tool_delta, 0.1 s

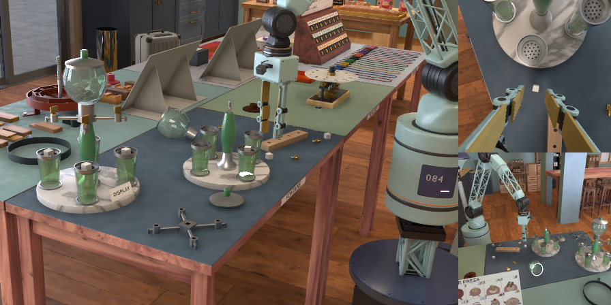R 166 631 1882, 0 100 -1, -64 1 77, 50. Camera 738, 2 36 93, 100 -5 0

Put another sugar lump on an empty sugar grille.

R495503529499499505499
